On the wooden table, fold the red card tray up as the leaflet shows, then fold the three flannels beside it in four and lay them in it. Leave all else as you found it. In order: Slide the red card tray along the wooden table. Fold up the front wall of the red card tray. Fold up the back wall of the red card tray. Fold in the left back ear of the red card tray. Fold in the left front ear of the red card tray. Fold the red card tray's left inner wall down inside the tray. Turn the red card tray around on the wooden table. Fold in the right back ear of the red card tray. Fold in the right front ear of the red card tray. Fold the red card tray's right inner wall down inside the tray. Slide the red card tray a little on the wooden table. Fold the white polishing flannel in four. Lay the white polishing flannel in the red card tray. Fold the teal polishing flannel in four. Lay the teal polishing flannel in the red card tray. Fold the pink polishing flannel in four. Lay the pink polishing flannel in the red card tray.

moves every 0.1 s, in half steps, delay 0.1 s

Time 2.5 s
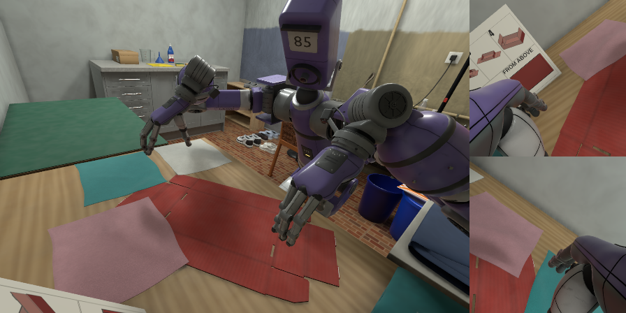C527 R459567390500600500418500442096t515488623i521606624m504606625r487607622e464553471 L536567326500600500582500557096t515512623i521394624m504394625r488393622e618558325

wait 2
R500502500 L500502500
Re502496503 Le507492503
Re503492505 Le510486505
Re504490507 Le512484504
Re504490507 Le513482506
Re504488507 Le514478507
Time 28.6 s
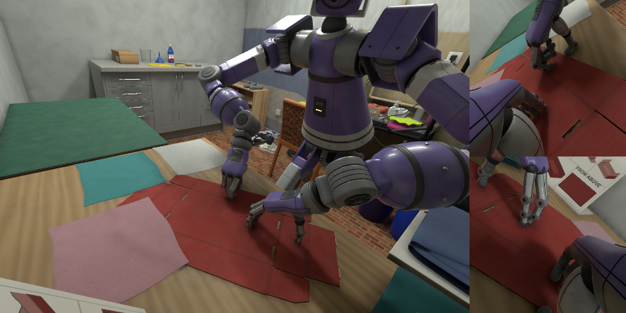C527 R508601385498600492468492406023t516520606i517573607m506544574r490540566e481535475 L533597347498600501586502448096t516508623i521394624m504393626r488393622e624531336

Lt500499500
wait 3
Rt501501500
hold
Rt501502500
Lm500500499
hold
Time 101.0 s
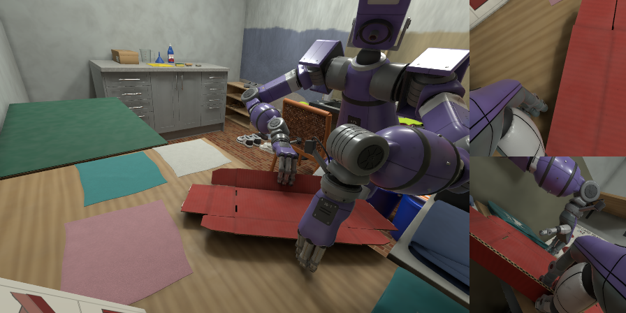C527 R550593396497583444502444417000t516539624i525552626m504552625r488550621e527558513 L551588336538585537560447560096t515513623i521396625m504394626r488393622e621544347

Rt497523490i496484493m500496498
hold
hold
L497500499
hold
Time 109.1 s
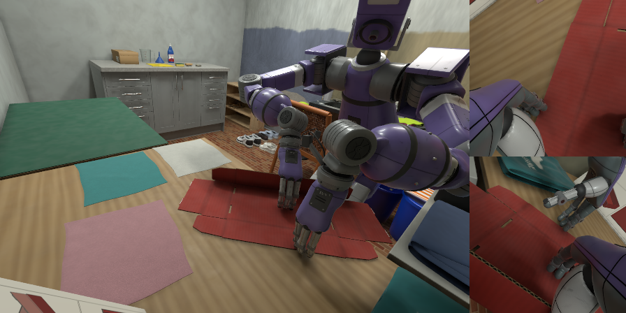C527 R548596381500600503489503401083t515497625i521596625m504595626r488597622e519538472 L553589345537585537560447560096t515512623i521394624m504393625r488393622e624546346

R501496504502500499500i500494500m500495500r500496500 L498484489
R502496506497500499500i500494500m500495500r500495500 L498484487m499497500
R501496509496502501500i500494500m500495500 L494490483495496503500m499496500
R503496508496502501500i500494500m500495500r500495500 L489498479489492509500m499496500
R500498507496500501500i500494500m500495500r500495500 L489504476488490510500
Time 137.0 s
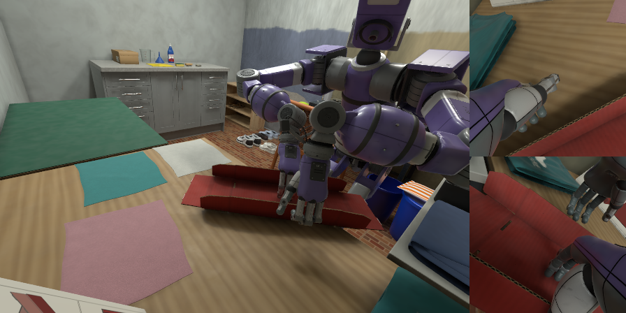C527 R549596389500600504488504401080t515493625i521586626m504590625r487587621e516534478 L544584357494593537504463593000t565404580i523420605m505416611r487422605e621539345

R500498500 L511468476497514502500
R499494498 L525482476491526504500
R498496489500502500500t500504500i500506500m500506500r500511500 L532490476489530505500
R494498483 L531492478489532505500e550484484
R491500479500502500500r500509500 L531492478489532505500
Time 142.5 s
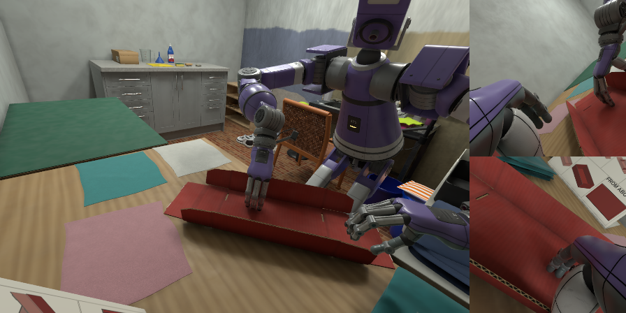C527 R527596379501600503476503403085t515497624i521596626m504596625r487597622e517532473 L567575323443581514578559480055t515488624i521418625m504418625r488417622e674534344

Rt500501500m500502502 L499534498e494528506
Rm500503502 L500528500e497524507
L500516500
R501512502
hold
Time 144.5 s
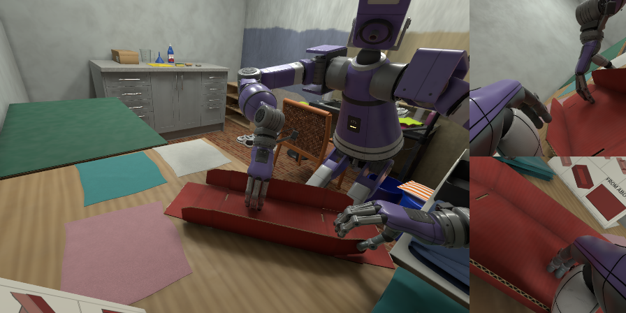C527 R527596379500600503476503403084t515497624i521596626m504596625r487597622e517532474 L568583333443581513579558480055t514488624i521418625m504418625r488417622e679541348

L484502530t502501500e498514504
Rm500507501 L479500526e492518503
L475500521t503500500e489520502
L472500516e483516499
Rm500508501 L470502512e481512496
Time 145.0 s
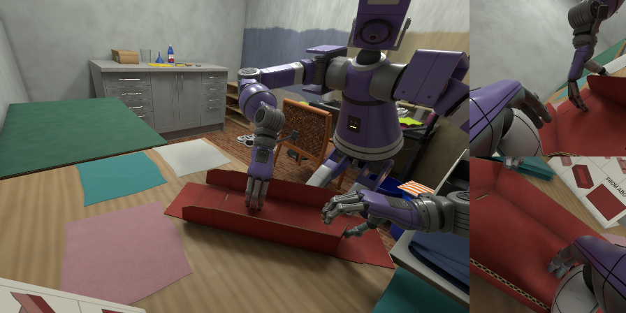C527 R527596379500600503476503403084t515497624i521596626m504596625r487597622e517532474 L564583341443581514579558480056t514489624i521418625m504418625r488417622e678544350

L471502507e480508494
L473502503
L473502499t501498501
L475502495t500498501
L477500494
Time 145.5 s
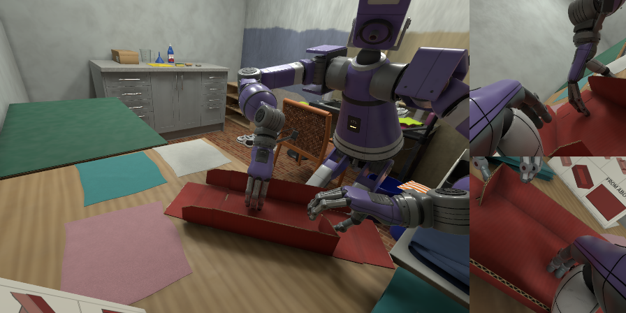C527 R527595379500600503476503403084t515497624i521596626m504596626r487597622e517532474 L557583343443581514579558480056t516489624i521418625m504418625r488417622e672547348

Rm500509500 L481500493t499498500
hold
hold
hold
L499502498t499499499
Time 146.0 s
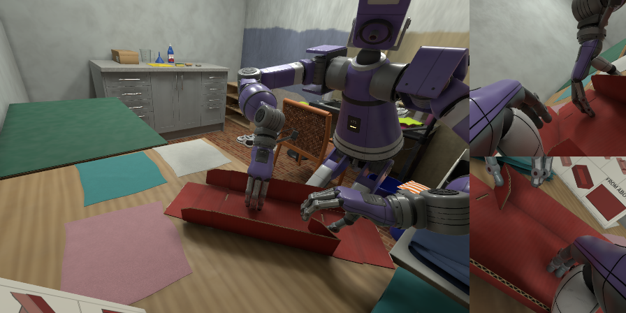C527 R527596379500600503476503403085t515497624i521596626m504597625r487597622e517532474 L553583342443581514579558480055t516488625i521418625m504418625r488417622e669549348

Rm500507500
L498502497
L496502493
L493502490
L492502488
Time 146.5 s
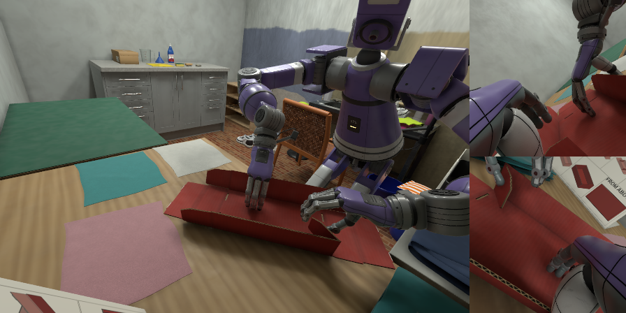C527 R527596379500600503476503403085t515497624i521596626m504598625r487597622e517532474 L553583342443581514579559480054t515488624i521418625m504418625r488417622e668549348

Rm500506500 L493502490
Lt499500500
Rm500504500 L507500503
L521498515t499501501
L535496520
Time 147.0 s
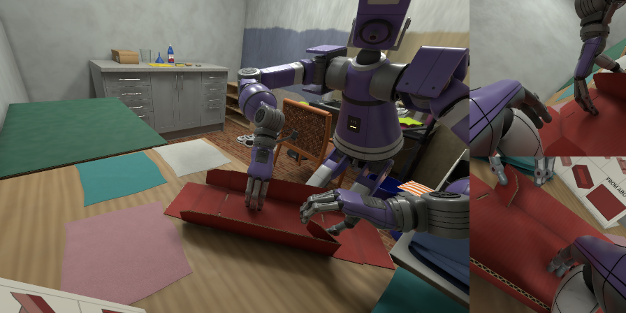C527 R527596379500600503476503403086t515497624i521596626m504599625r487597622e517532474 L552583341443581514579558480054t515487624i521418625m504418625r488417622e668549348

Rm500503501 L538494521
L539494523
L541490523
Rm500502501 L541486523
L542486525
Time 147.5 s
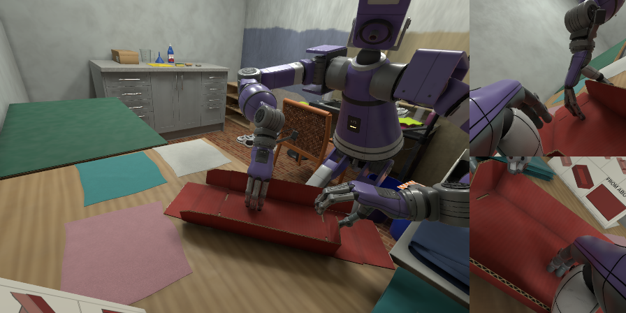C527 R527596379501600503476503403085t515497624i521596626m504598625r487597622e517532473 L563581347443581513579559481055t514488625i521418625m504418625r488417622e679543349

L539484530
Rm500501501 L535482542e539472515
R501512502 L533480550e540482522
L533478555e542492528
L531480559
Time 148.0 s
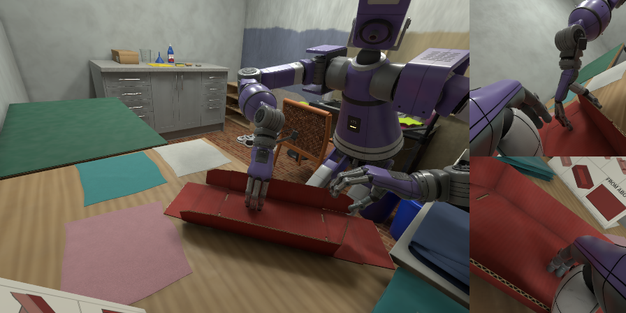C527 R527596379501600503476503403085t515497624i521596626m504598625r487597622e517532473 L574576357443581513579559481055t514488625i521418625m504418625r488417622e690534353

Rm500501501 L523490561
L518498567
L517502570
Rm500500502 L514508558
L507526536
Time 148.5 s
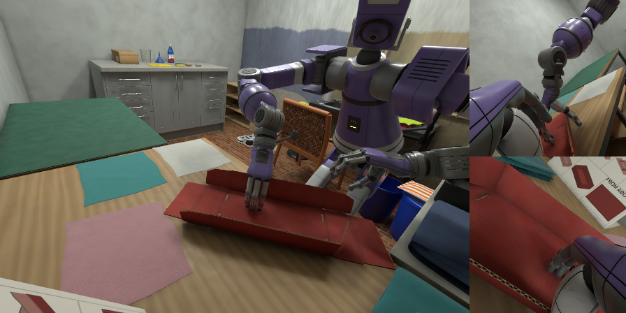C527 R527596379500600503476503403085t515497624i521596626m504598625r487597622e517532473 L580573375443581513579559481055t514488625i521418625m504418625r488417622e697529357

L500542514
L497544507
Rm500500501 L497540507
L498522504
hold
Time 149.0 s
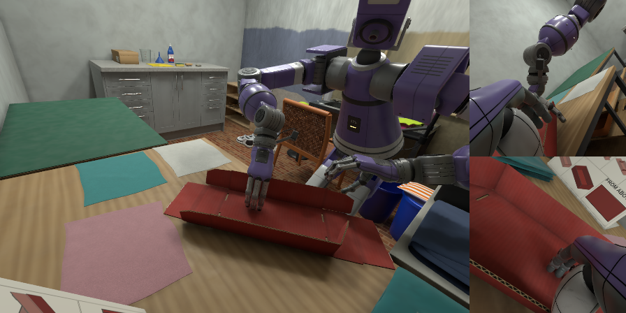C527 R527595379500600503476503403085t515497624i521596626m504597626r487597622e517532473 L581583381443581514579559480055t514488625i521418625m504418625r488417622e696535358

Rm501500500
Rm501499500
hold
Rt500500501
Rm500499501
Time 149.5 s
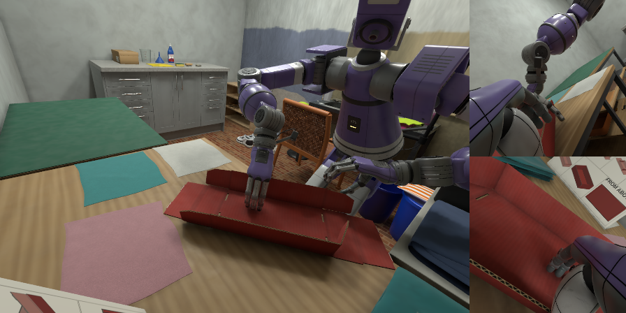C527 R527596379500600503476503403085t515497624i521596626m504598625r487597622e517532473 L581583381443581514579559480055t514488625i521418625m504418625r488417622e696535358

hold
L498502494
Rm500498501 L496500486
L493500478
L492500477
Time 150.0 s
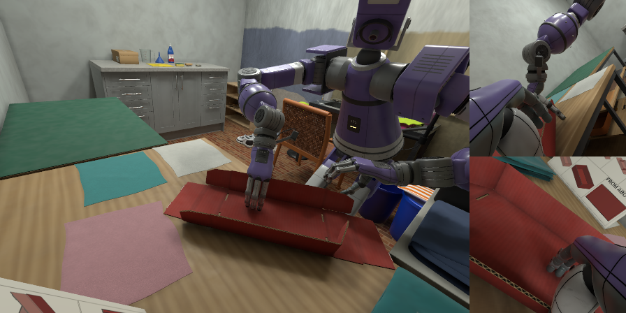C527 R527596379501600503476503403087t515496625i521596626m504598625r487597622e517532473 L581583380443581514579559480055t514488625i521418625m504418625r488417622e696536359

Rt500502500m500497501 L492500477
L495502477
Rt500502499 L495502477e499510503
L495500477t501500499e498508501
L492500477e494510499
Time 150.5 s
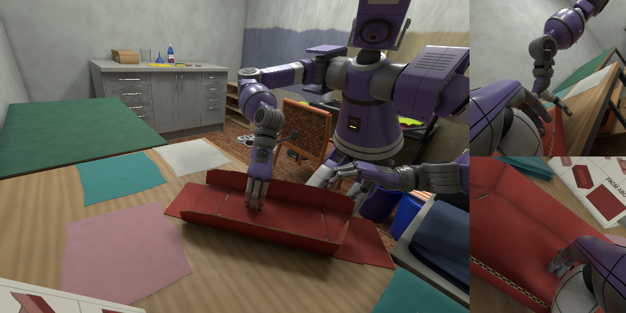C527 R527596379501600503476503403085t515498625i521596626m504598625r487597622e517532473 L579583374443581514579559481055t515488625i521418625m504418625r488417622e696540359

Rt500499500m500497501 L487500473e490510495
L481500472e483508489
L476502475t498501500e479506485
L474502481e475504483
L470500486t497501500e474504481
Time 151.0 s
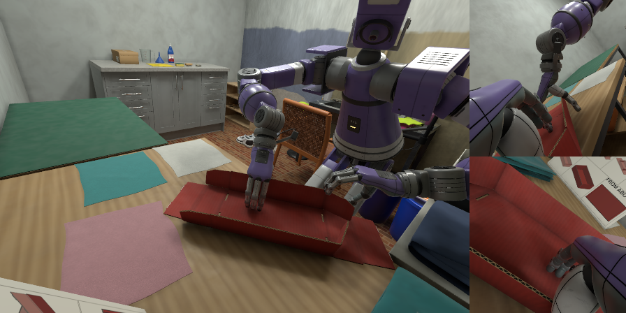C527 R527596379500600503476503403085t515497624i521596626m504597625r487597622e517532473 L574583366443581514579558481055t517488624i521418625m504418625r488417622e691542356

L470500494e471504481
L467500500e471502481
L467502505e469502482
L471502507t500499501e473500484
Rm501497502 L474500512t500498501
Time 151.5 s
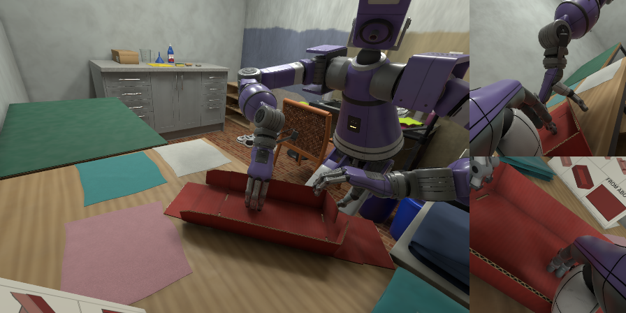C527 R527596378500600503476503403085t515497624i521596626m504597625r487597622e517532473 L567583366443581514579558480056t514490624i521418625m504418625r488417622e684542352

L478500514
Rm501496502 L480502518t501498500
L482500516
L485500514t502499500
L488500515
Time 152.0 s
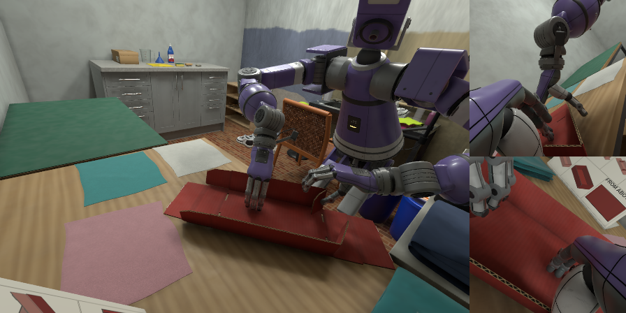C527 R527595378500600503476503403085t515497624i521596626m504597626r487597622e517532473 L561583369443581514579558480055t513489625i521418625m504418625r488417622e678541348

L492500513t502498500e493510500
Le497504499
Rm500497500 Lt503498500
Rt500499500
hold
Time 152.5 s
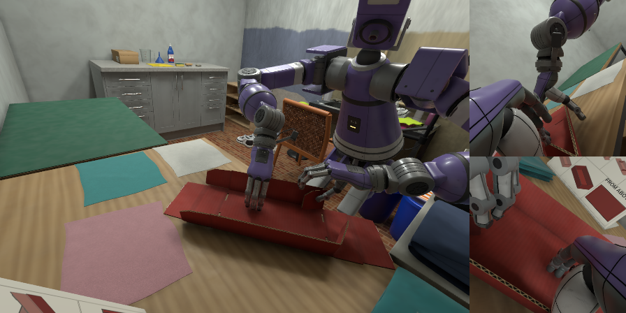C527 R527596378500600503476503403085t515497624i521596626m504597626r487597622e517532473 L559583372443581514579559480055t514489625i521418625m504418625r488417622e676542348

Lt502498499
L502500496
L507498486
Rt501501500 L514498477e513484501
L519496471
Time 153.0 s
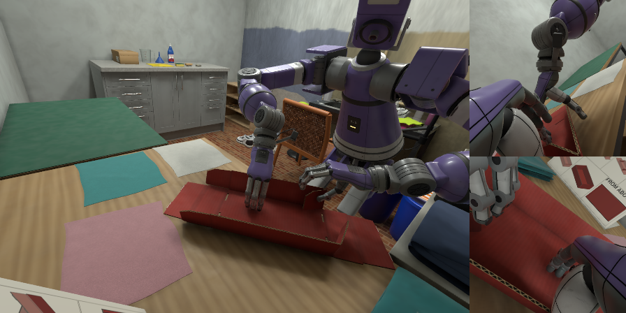C527 R527596379500600503476503403086t515496624i521596626m504597625r487597622e517532473 L560583371443581514579559480054t515487624i521418625m504418625r488417622e677539347

Rt501502501 L523496466
L524492463t500500501
L526484459t499501501
Rm500496501 L529482457
L529480457t499501500
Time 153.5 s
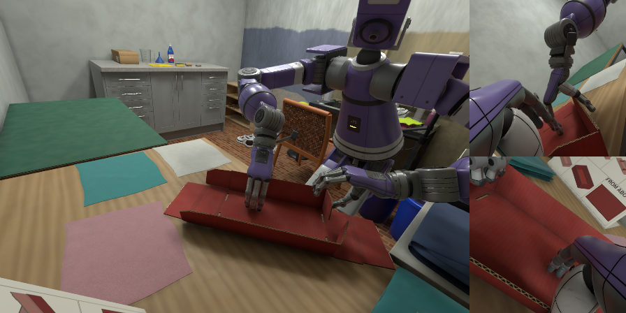C527 R527596379501600503476503403085t515497625i521596626m504597625r487597622e517532473 L566581361443581514579559481054t516487624i521418625m504418625r488417622e684540351

Rt500501500 L535484463
Rm500495502 L550492470
L562498474
L567500475
L564508477
